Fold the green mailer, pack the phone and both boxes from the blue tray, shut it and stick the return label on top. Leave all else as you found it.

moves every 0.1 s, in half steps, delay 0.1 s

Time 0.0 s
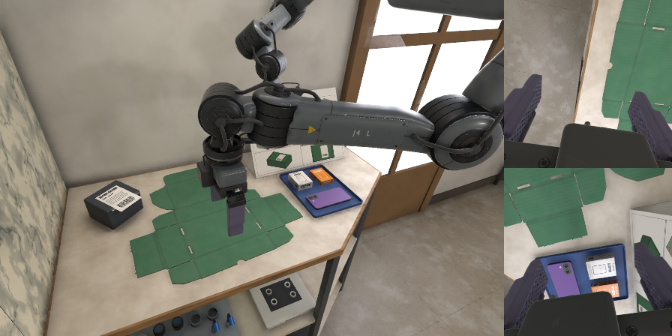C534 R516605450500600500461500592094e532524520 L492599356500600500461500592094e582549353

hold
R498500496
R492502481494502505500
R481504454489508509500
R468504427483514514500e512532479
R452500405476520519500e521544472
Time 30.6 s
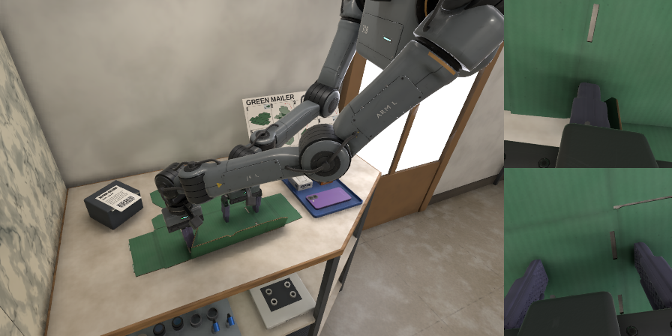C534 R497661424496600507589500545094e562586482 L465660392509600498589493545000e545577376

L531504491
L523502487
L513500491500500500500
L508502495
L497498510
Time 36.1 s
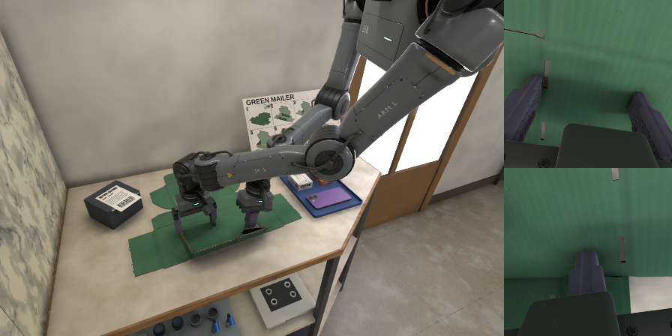C534 R503661406485597484589521542000e571588481 L464662408500600500590500544094e545577381

R477496549
R472494561500500500520 L504514498500500500460
R479486565504498496500 L496498498497502506460
R490480572509496491500 L486480500493504513460
R512484575513494491500 L468470501492504517500
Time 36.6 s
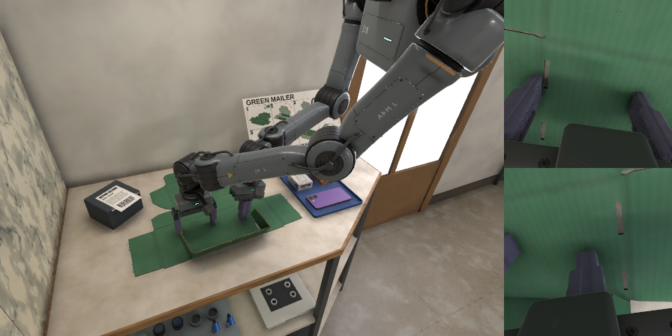C534 R497658421487598485589518543000e573589487 L463661408497600498590503544094e546578380

R535492579513494491500 L456474503494506517500
R551498579513494489500 L450482503494506517460
R558500572513494489500 L448488504492504517460
R555502564511496491500 L448492502494504515466
R544502554509496493500 L454494503495504513500
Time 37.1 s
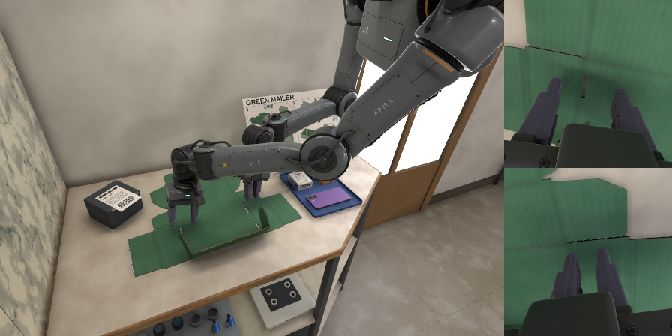C534 R509656442497600496587504549020e585590496 L451655408481598492590521538043e539573379

R525500529508498495500 L474498501497502508500
L492500499
hold
hold
hold
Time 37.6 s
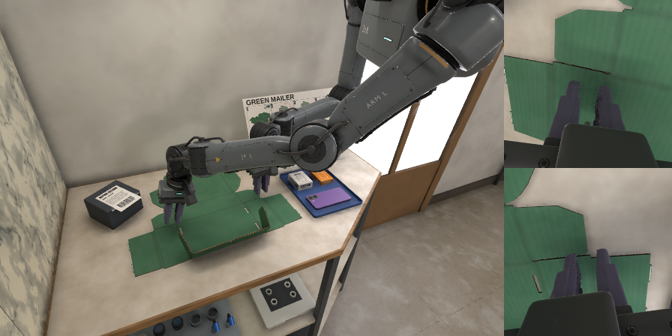C534 R513656447500600500586500550020e587590498 L446655408476597490589526537020e537571380

hold
R500502500
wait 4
L500500502
hold
hold
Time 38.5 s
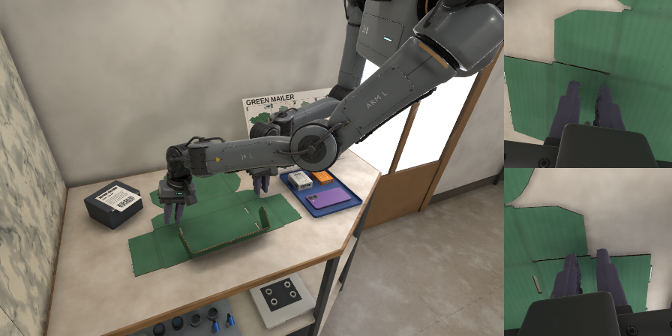C534 R513656447500600500586500550020e587590498 L446655408476597490589526537020e537571380

hold
L500502498
R500500496500498500500 L501502494 B500500498
R499500492 L503500490500498500500 B500500494
R499500490500496500500 L504500483500496500500 B500500491
R499500488500496500500 L504500477500496500500 B500500489
R496500484498494500500 L503500474500494500500 B500501487
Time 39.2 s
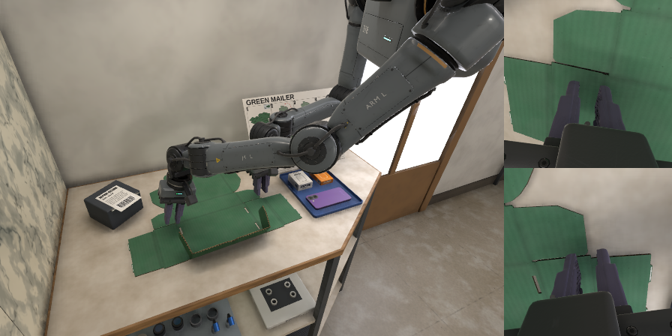C534 R514656447500600500586500550020e587590498 L446655408476597490589526537020e537573379

R496500482498494500500 L505500469500494500500 B500501485
R496500480500494500500 L506500463500494500500 B499500483
R498500480502492500500 L508500461500492500500 B499500481
R498500480500492500500 L510502459500492500500 B500501480
R495500476500492500500 L507500457500492500500 B500501479
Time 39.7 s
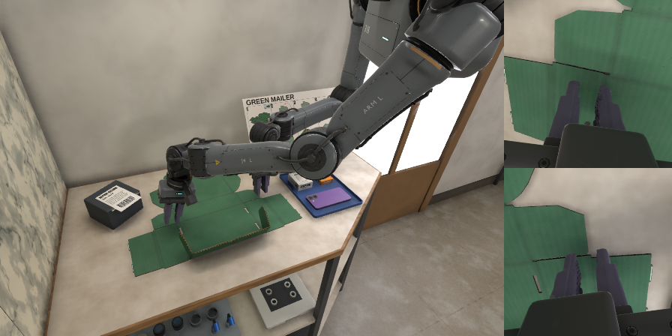C534 R514656447500600500586500551020e589590496 L446655409476597490589526537020e537576377

R495500472500492500500 L507500453500492500500 B500501478
R497500474500490500500 L509500455500490500500 B500500477
R497500476500490500500 L509502455500490500500 B500500477
R496500478500492500500 L507500457500492500500 B499501478
R495500476500492500500 L507500457500492500500 B499501479
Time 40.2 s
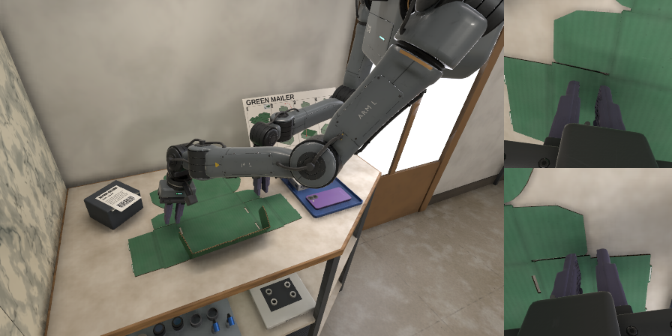C534 R513656448500600500586500550020e590590494 L446655409476597491589526537020e537579375

R497500474500492500500 L509500455500492500500 B500500480
R496500478500492500500 L508500461500492500500 B500500481
R496500482500492500500 L504500465500492500500 B500501482
R498500482500494500500 L505500467500494500500 B500501484
R498500484500496500500 L505500471500496500500 B500500486
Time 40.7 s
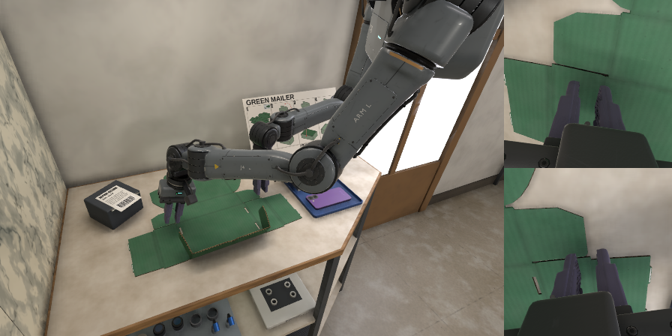C534 R514656447500600500586500551020e591590492 L446655409476597491589526537020e537581373

R497500488500496500500 L504500479500496500500 B500500488
R497500492500496500500 L504500485500496500500 B500500491
R499500492 L502502486 B499500494
R501500494 L501502490 B499500497
hold
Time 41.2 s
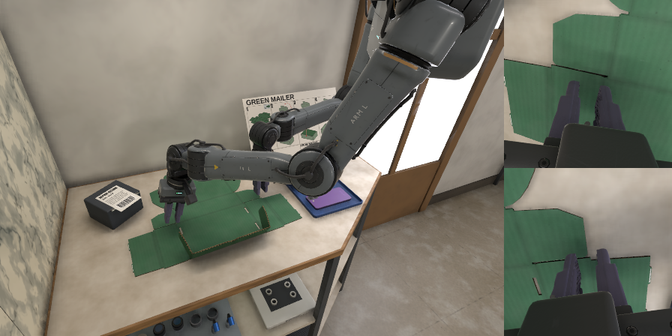C534 R514656448500600500587500550020e592589492 L446655409476597491590526536020e537582373

hold
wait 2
R500500500
hold
hold
R505500512502500498500 L472498501498500502500
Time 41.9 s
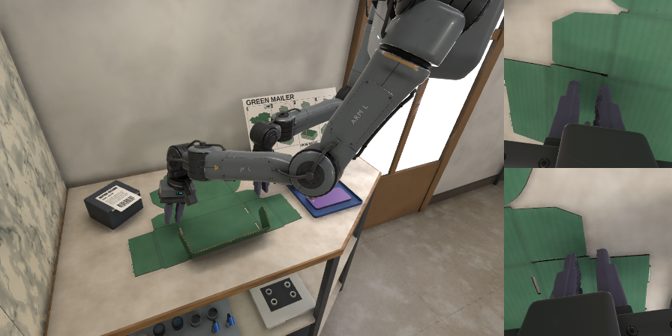C534 R514656447500600500587500550020e592589491 L446655409476597491590526536020e537582373

R511498523504500496500 L442498500497500506500
R511498527503500494500 L424496502497498508500
R511498525501498494500 L422498500497498508500
R513498523502498496500 L430498500497500506500
R510498521504500496500 L444496500499500506500
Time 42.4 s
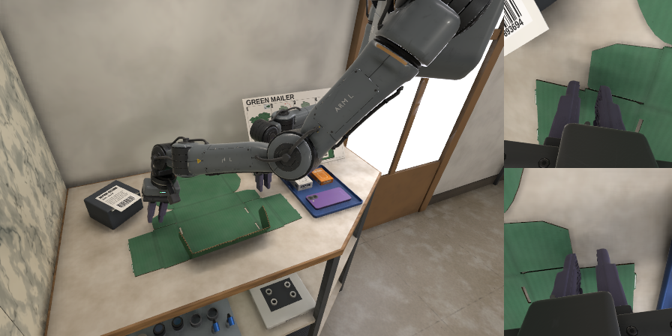C534 R516656453504600502586495550020e595590492 L429655409470595488588532536020e521572380

R506500515 L470496501
L492500499
hold
hold
R500512498 L500512502
